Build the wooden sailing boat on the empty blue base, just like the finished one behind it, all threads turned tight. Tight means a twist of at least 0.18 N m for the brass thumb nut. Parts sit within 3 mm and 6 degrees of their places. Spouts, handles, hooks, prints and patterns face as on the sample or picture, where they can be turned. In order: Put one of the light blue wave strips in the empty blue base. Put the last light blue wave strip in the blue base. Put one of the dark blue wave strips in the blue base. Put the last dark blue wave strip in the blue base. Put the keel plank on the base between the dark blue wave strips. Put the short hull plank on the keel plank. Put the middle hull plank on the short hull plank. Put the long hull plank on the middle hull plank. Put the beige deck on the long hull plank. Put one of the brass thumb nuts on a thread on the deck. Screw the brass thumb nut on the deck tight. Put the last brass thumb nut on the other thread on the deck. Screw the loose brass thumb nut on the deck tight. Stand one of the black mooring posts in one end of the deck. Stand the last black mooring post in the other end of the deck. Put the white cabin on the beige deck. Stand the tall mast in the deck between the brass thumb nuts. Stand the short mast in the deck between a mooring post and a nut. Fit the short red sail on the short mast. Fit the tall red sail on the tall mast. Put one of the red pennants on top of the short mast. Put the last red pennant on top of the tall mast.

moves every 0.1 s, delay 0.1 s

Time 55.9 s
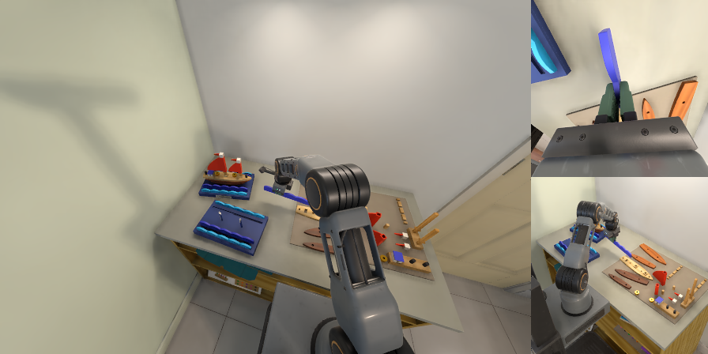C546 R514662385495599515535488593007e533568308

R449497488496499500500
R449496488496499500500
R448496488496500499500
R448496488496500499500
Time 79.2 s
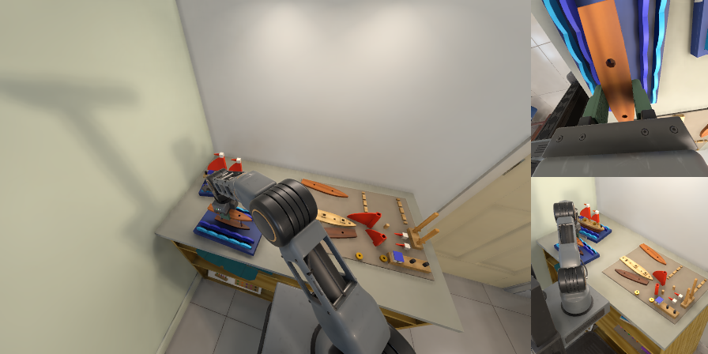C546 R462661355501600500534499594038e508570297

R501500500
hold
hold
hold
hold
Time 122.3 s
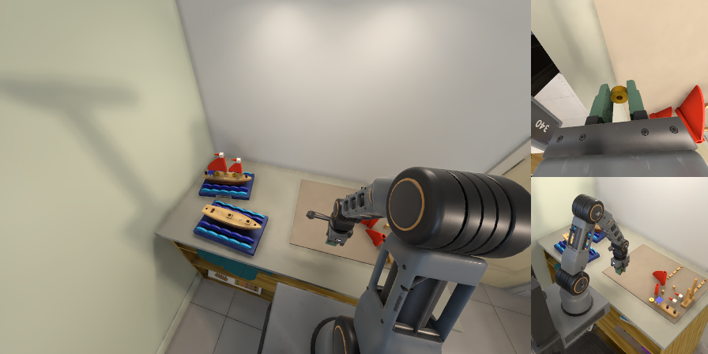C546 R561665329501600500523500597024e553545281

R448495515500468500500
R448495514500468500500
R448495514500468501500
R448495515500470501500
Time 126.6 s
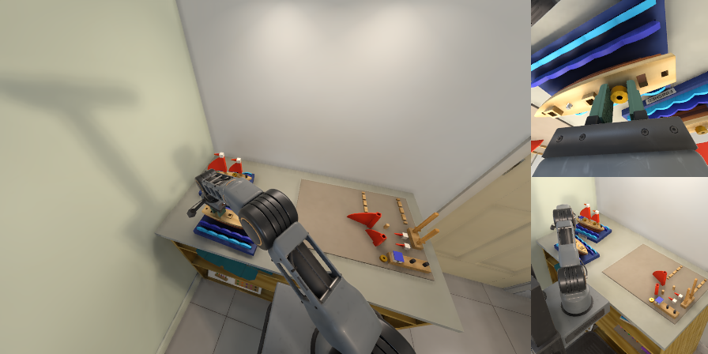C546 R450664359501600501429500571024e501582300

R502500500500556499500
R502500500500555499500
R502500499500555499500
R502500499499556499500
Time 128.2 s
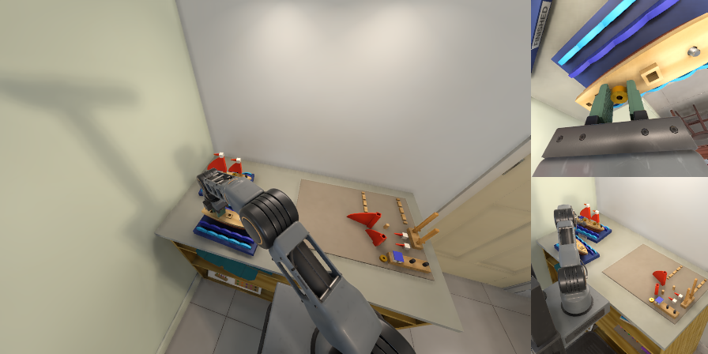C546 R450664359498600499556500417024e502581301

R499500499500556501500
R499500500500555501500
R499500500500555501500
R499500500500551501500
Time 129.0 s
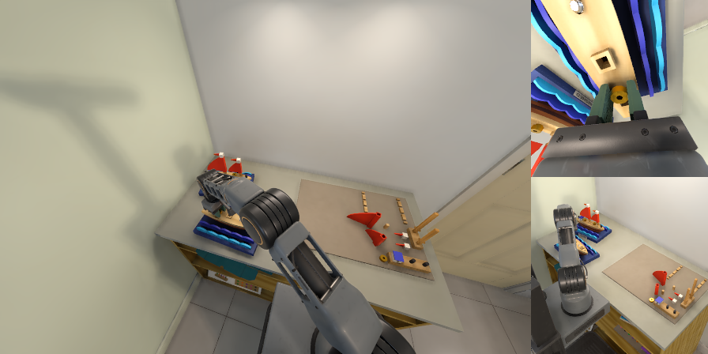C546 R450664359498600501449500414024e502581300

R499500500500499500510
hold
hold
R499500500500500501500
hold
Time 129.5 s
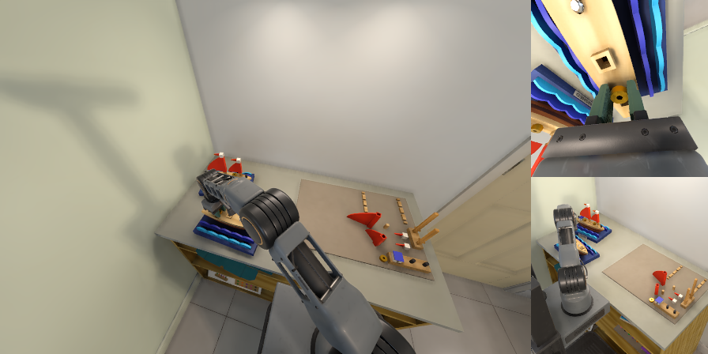C546 R450664359499600501450500414029e502581300

hold
R501500501500496500500
R501499500500475498500
R501498499500453497500
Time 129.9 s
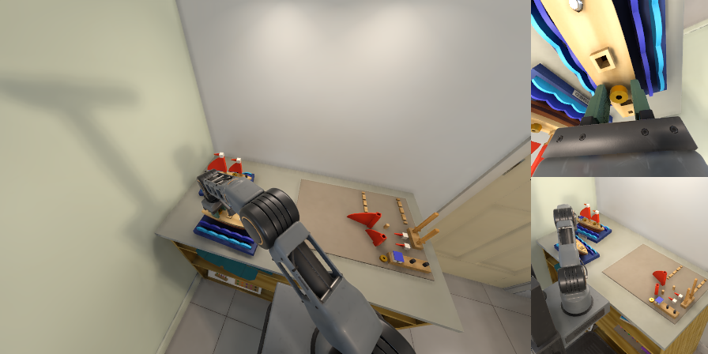C546 R450664359498600501456500410034e502581300

R500498499500443498500
R500499500499442500500
R501500500499442500500
R501500500500442500500
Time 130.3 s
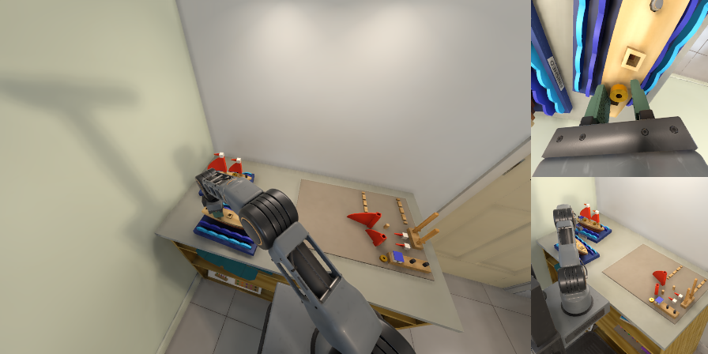C546 R450663359500600500537500407034e502581300

R500500500500442500500
R500500500500442500500
R500500500500441500500
R500499500500441500500
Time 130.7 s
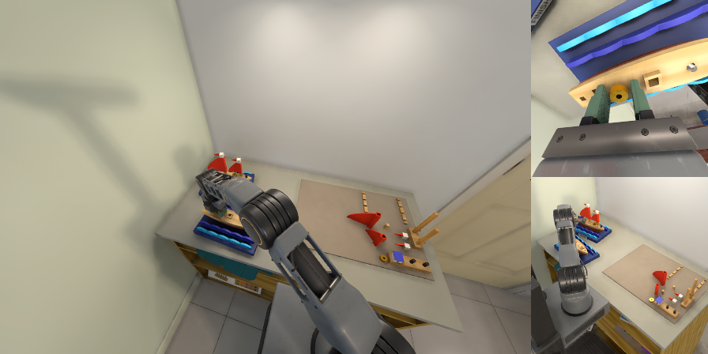C546 R450663359500600500595500469034e502581300

R500500500500442500500
R500500500500442500500
R500500500500442500500
R500500500500442500500
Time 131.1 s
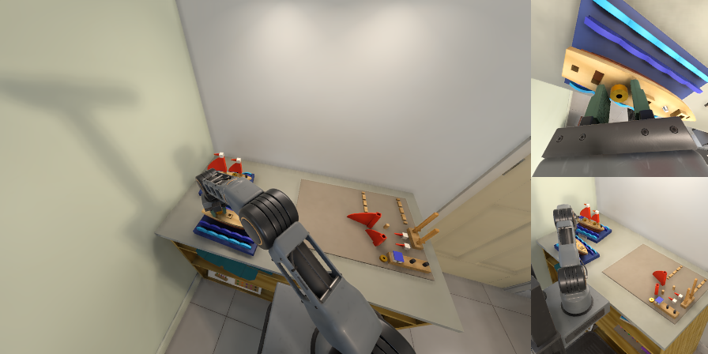C546 R450663359500600501584500553034e502581300

R500500500500442500500
R500500500500441500500
R500500500500441500500
R500500500500442500500
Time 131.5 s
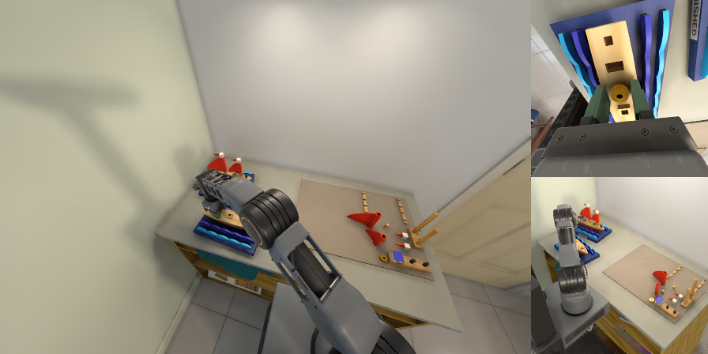C546 R450663359500600500513500599034e502581300

R500500500500442500500
R501499500500442500500
R501499500500442500500
R500500500500442500500
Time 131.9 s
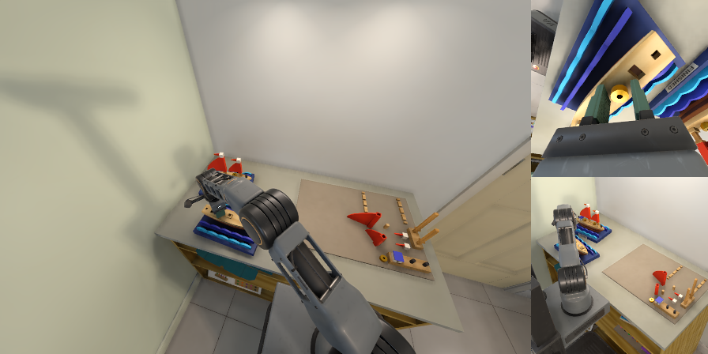C546 R450663359500600500432500574034e502581300

R500500500500441500500
R500500500500441500500
R500500500500442500500
R500500500500446500465
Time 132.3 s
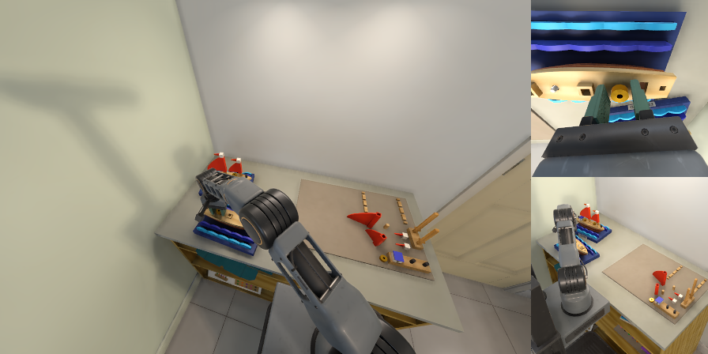C546 R450663359500600500400500495034e502581301

R500500500500466500500
R500500500500488500500
hold
hold
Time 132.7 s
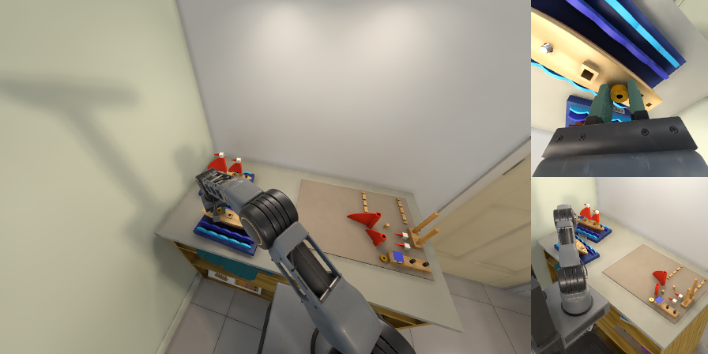C546 R450663359500600500411500455025e501582301

hold
R500500500500504500500
R500500500500525500500
R500500500500547500500
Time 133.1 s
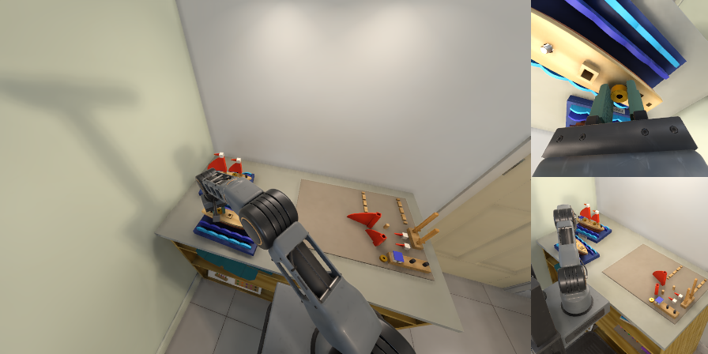C546 R450663359500600500408500461024e502582301

R500500500500557500500
R500500500500558500500
R500500500500559500500
R500500500500559500500
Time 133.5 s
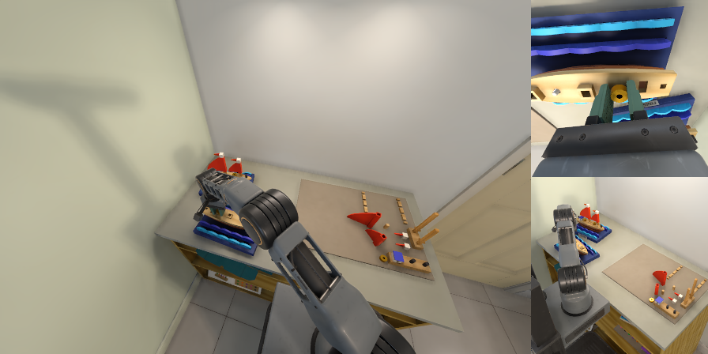C546 R450663359500600500406500533024e502581301

R500500500500559500500
R501500500500559500500
R501500500500559500500
R501500500500558499500
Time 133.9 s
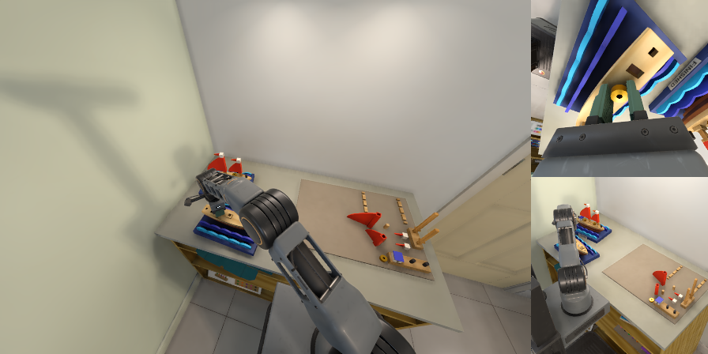C546 R450663359500600500466500594024e502581300

R500500500500559499500
R500500500500559500500
R500500500500559500500
R500500500500559500500
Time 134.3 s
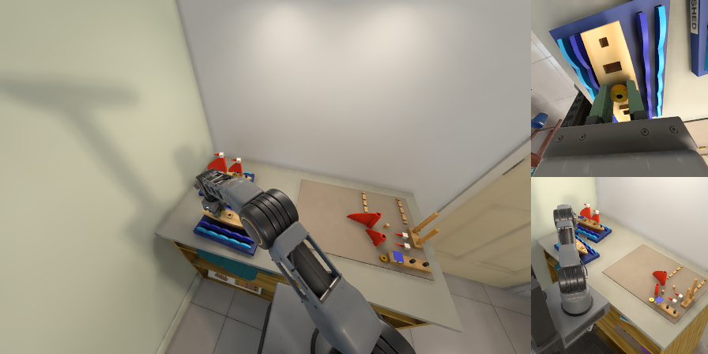C546 R450664359500600500560500580024e502581300

R501500500500559500500
R501500500500559500500
R501500500500559500500
R500500499500558500500
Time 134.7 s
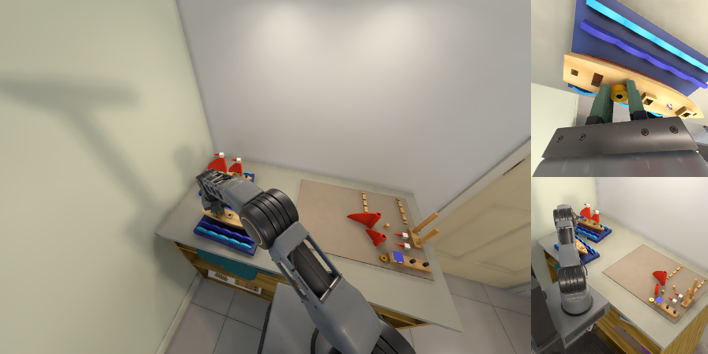C546 R450664359500600501599500515024e502581300

R500500499500559500500
R500500499500559500500
R501500500500559500500
R501500500500559500500
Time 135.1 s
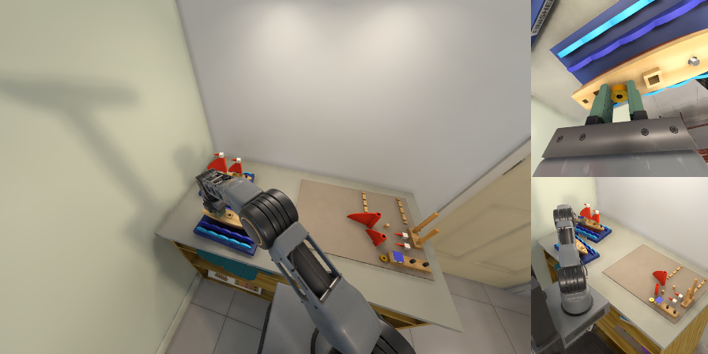C546 R450664359500600501566500425024e502581300

R501500500500559500500
R500500500500559500500
R500500500500559500500
R500500500500554500500
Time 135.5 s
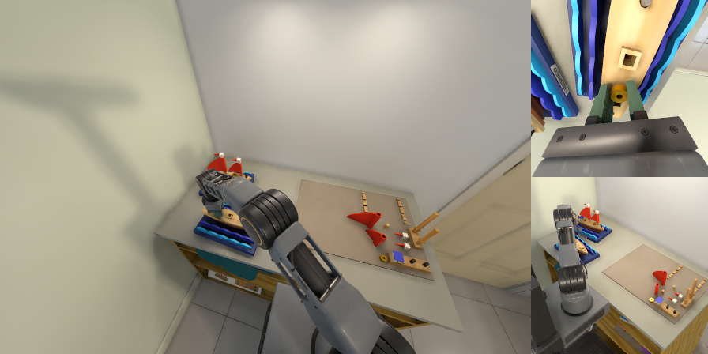C546 R450664359500600500483500401024e501582301

R500500500500534500500
R500500500500513500500
hold
hold
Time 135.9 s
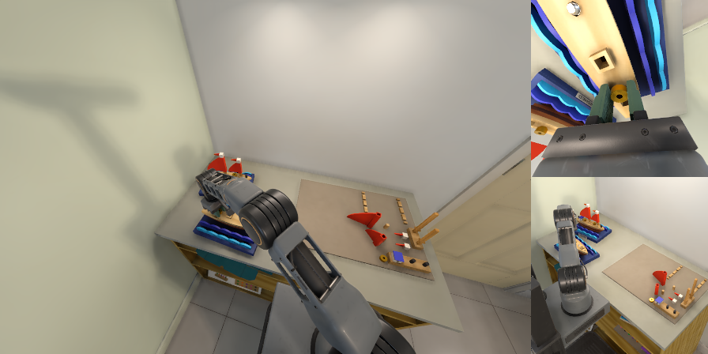C546 R450664359500600500445500416024e501582301

R500500500500500500510
hold
hold
hold
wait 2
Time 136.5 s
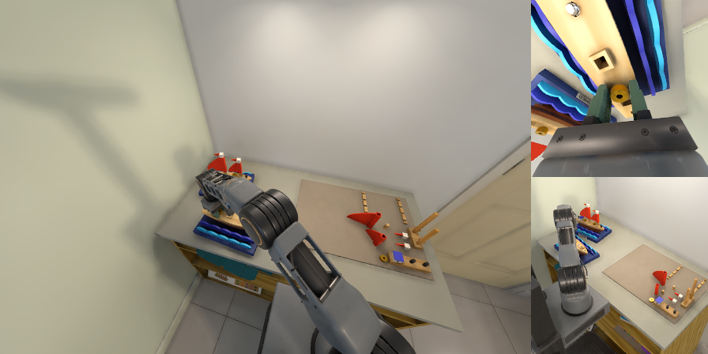C546 R450664359500600500445500417034e501582301

R501500500500496500500
R501500500500475500500
R500499500500453500500
R500499500500443500500
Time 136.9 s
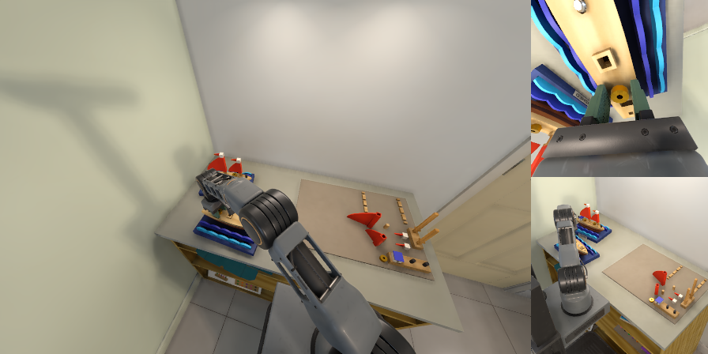C546 R450664359500600500468500405034e502581301

R500500500500441500500
R500500500500441500500
R500500500500441500500
R500500499500441500500
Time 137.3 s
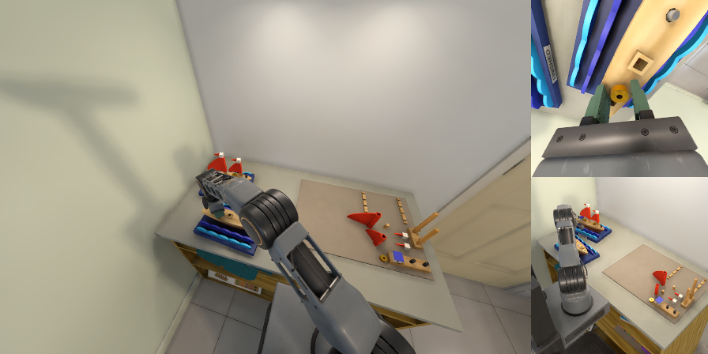C546 R450664359500600501553500415034e502581300

R500500500499441500500
R500500500499441500500
R501500500500441500500
R500500500500442500500
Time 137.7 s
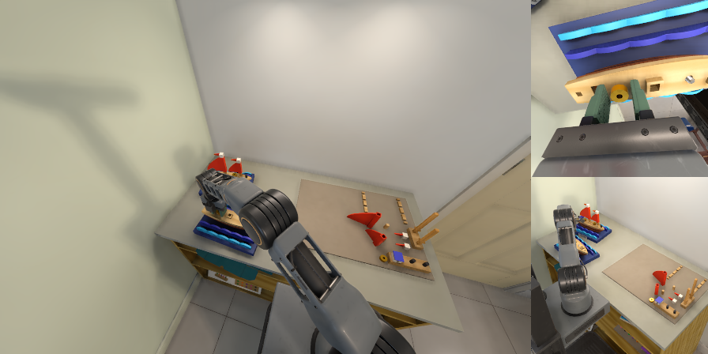C546 R450664359500600500599500487034e502581300

R500500500500442500500
R500500500500441500500
R500499500500441500500
R500499500500441500500
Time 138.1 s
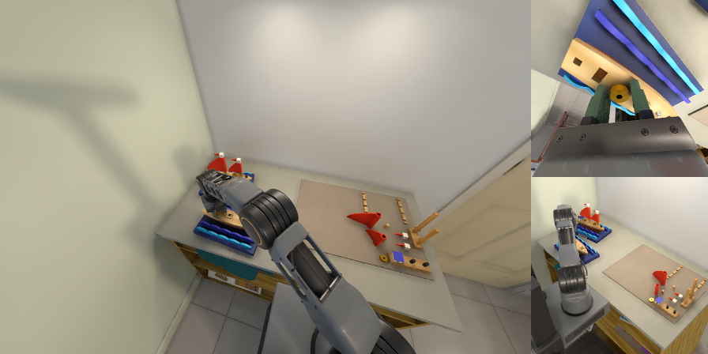C546 R450664359500600500580500560034e502581300

R500500500500441500500
R500500500500441500500
R500500500500441500500
R500500500500441500500
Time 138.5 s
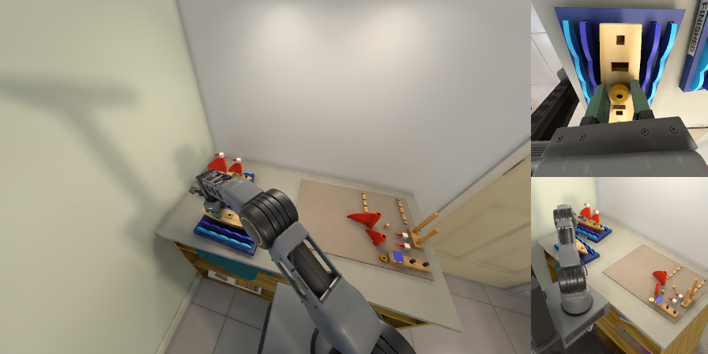C546 R450664359500600500493500600034e502581301

R501500500500441500500
R501500500500441500500
R500500500500441500500
R500500500500441500500
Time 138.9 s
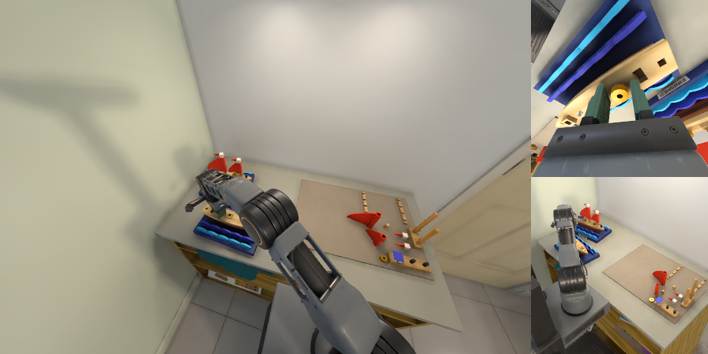C546 R450664359500600500418500558034e502581301

R500500500500441500500
R500500500500441500500
R500500500500445500466
R500500499500466500500
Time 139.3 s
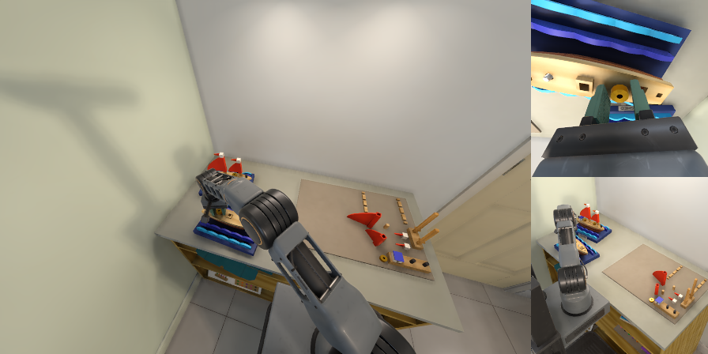C546 R450664359500600500401500484034e502582301

R500499499500488500500
R500499500
hold
hold
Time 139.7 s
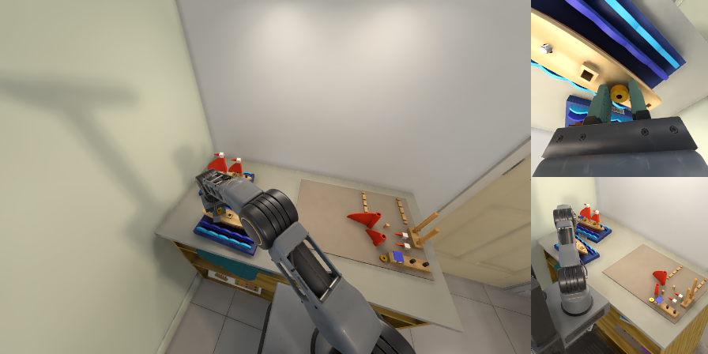C546 R450664359500600500411500455025e501581300

R500500500500504500500
R500500500500525500500
R500500500500547500500
R500501500500556500500
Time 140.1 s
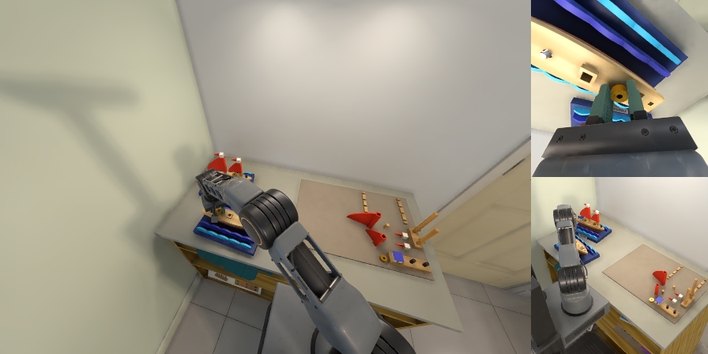C546 R450664359500600500405500470024e501581300

R500501500500558500500
R500501500500559500500
R501501500500559500500
R501501500500559500500
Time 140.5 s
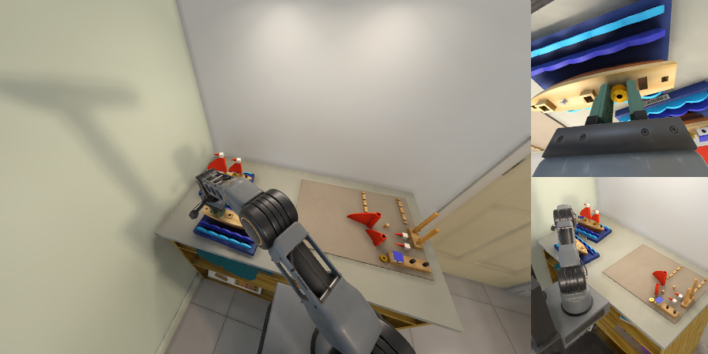C546 R450664359500600500421500562024e501582301

R501501500500559500500
R501501500500559500500
R501501500500559500500
R501501500500559500500
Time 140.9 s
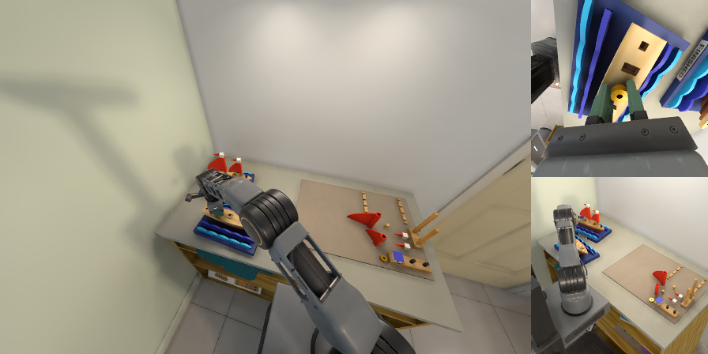C546 R450664359500600500498500600024e502582301

R501501500500559500500
R501501499500559500500
R501501499500559500500
R501501499500559500500
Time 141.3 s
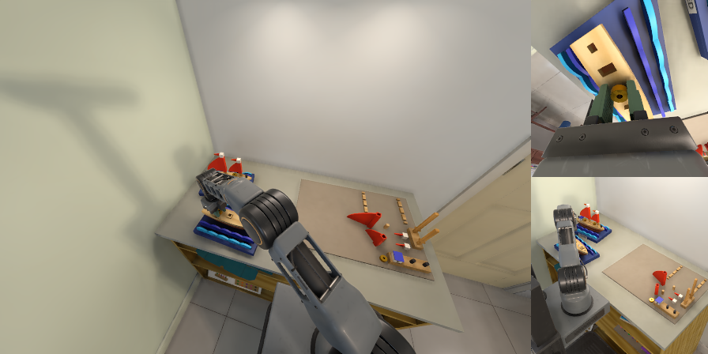C546 R450664359500600500576500564024e502581300

R501501499500559500500
R501501499500559500500
R501501499500559500500
R501501499500559500500
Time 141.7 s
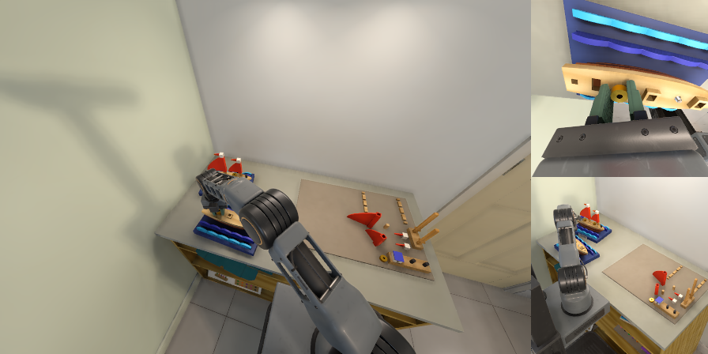C546 R450664359500600500600500493024e502581300

R500501499500559500500
R500501499500558500500
R500501499500558500500
R500501499500559500500
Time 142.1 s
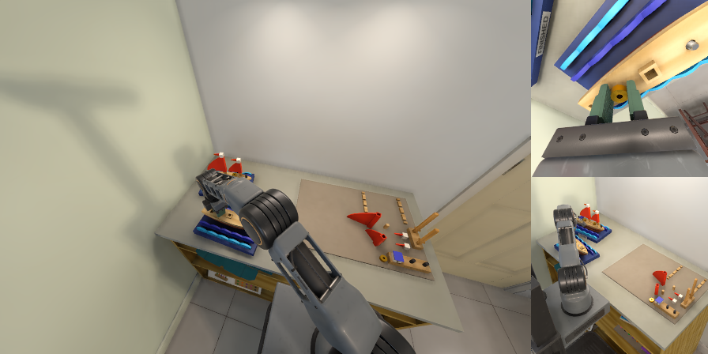C546 R450664359500600501548501412024e502581300

R500501499500559500500
R500501500500559500500
R500501500500555500500
R500501500500535500500
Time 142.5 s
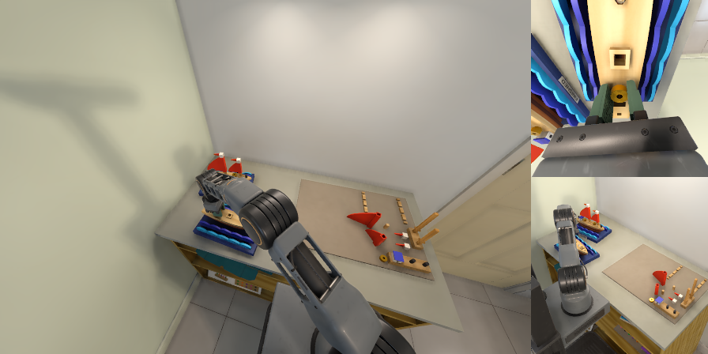C546 R450664359500600500463501407024e501582301

hold
hold
hold
R500501500500500500510
hold
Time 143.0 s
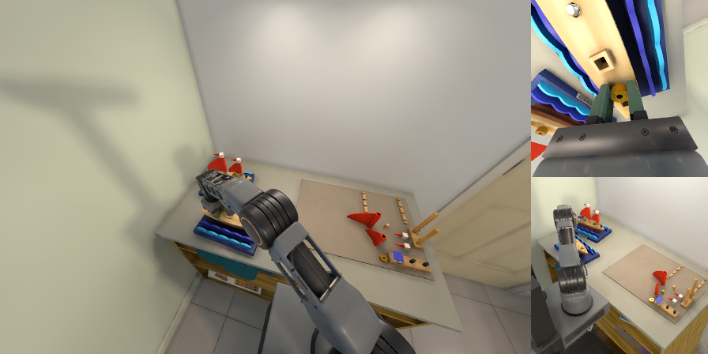C546 R450664359500600500445501417024e501582301

hold
R500500500
hold
hold
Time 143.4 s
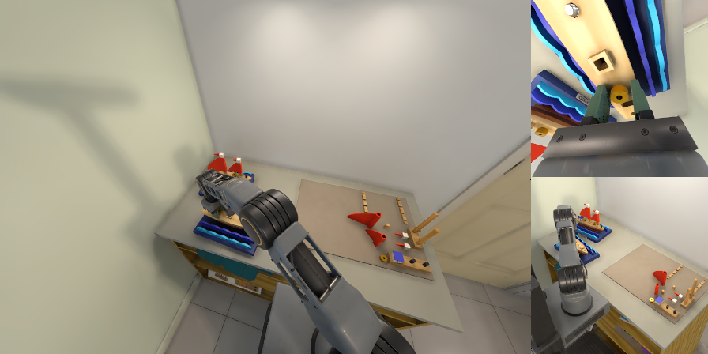C546 R450664359500600500445500417034e501582300

R500500500500486500500
R500500500500463500500
R500500500500447500500
R500500500500442500500
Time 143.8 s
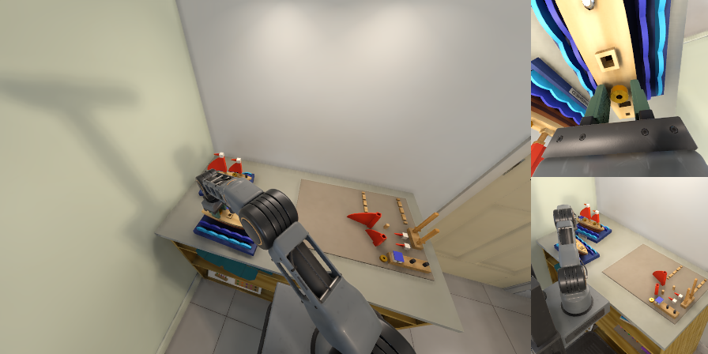C546 R450664359500600500478501402034e501582300

R500500500500441500500
R500499500499441500500
R500499500499441500500
R500500500500441500500
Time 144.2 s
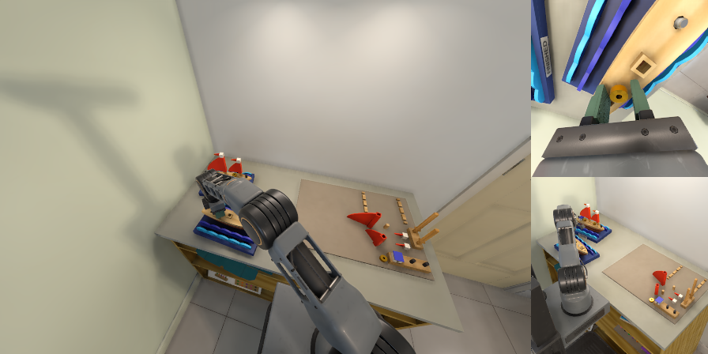C546 R450664359500600500562500421034e501582301

R501500500500441500500
R500500500500441500500
R500500500500441500500
R500500500500441500500
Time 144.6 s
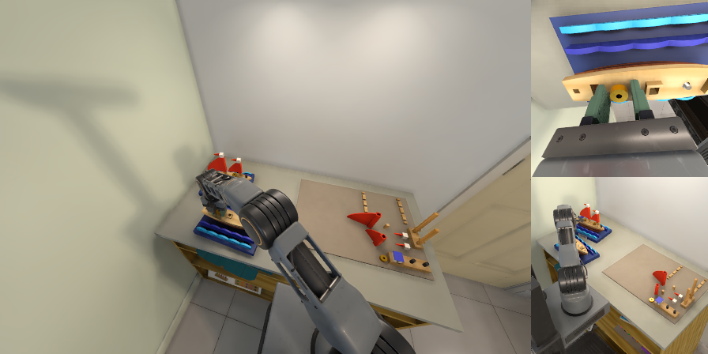C546 R450664359500600500600500498034e501581300

R500500500500441500500
R500500500500441500500
R500500500500441500500
R500500500500441500500
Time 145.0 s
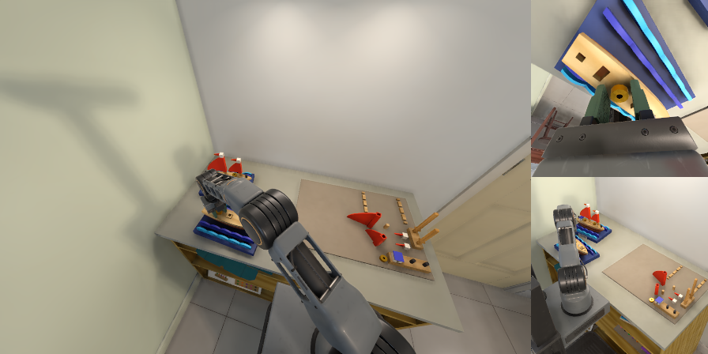C546 R450664359500600501565500576034e502581300

R501500500500442500500
R501500500500441500500
R500499500500441500500
R500500500500441500500
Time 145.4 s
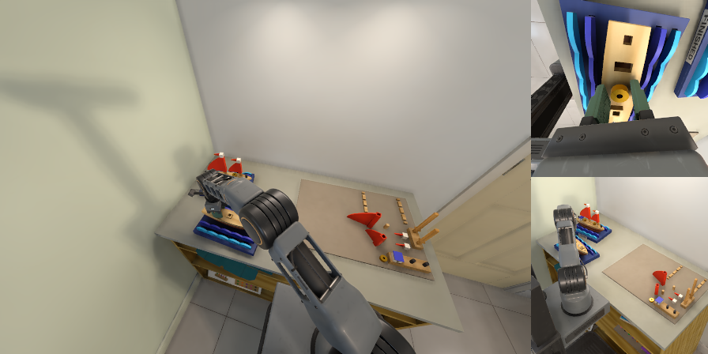C546 R450664359500600500493500600034e502581300

R500500500500441500500
R500500500500441500500
R500500500500441500500
R500500500500442500500
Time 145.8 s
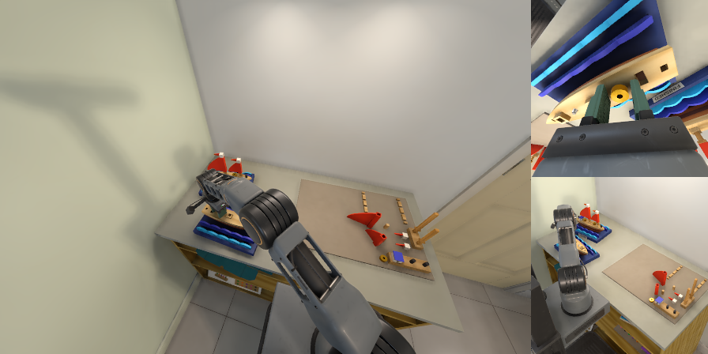C546 R450664359500600500412500548034e502582301

R500500500500442500500
R500500500500441500500
R500500500500454500466
R500499500500478500500
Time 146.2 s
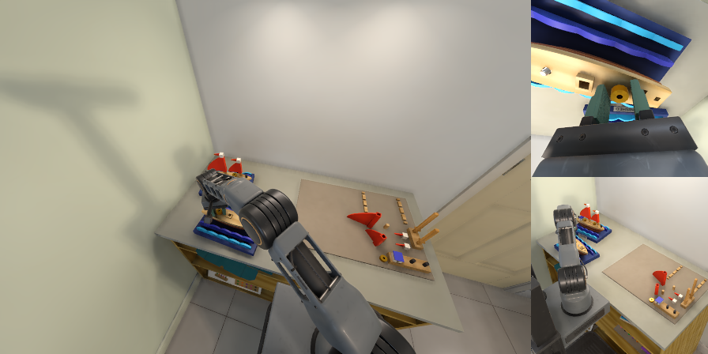C546 R450664359500600500406500465034e501582301

R501499500500494500500
hold
R500500500
hold
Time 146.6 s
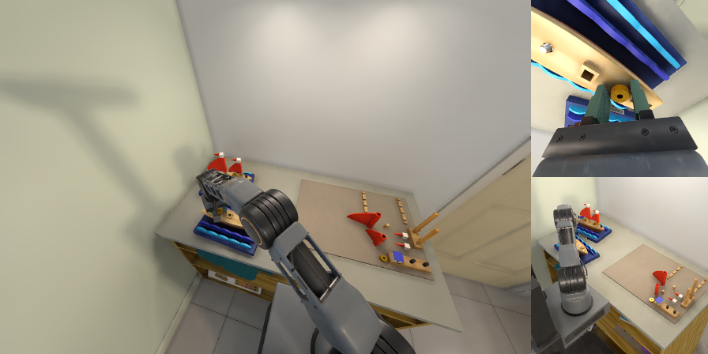C546 R450664359500600500411500455034e502582301

hold
hold
hold
hold
hold
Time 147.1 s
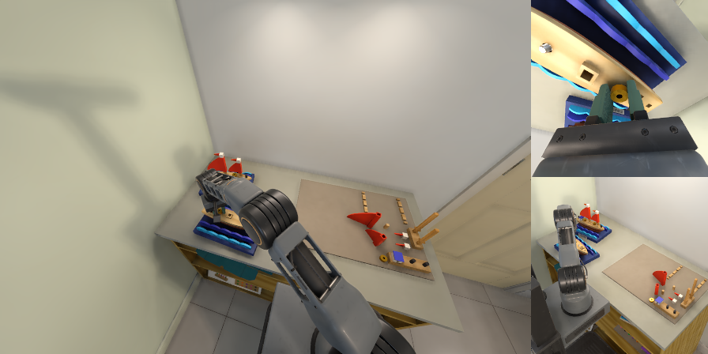C546 R450664359500600500411500455024e501582301

hold
R500500500500514500500
R500500500500537500500
R500500500500553500500
R500500500500558500500
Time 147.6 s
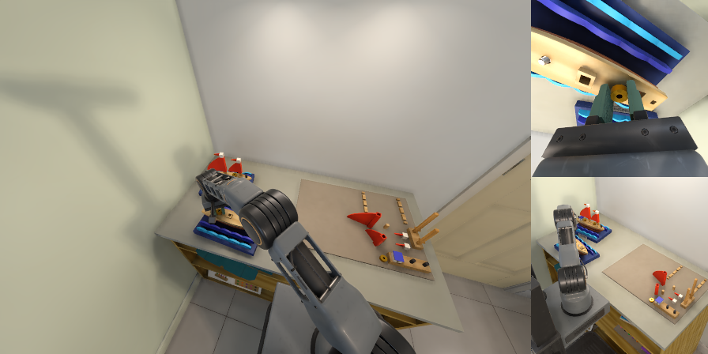C546 R450664359500600500401500489024e501582301

R500500500500559500500
R500500500500559500500
R500500500500559500500
R500500500500559500500
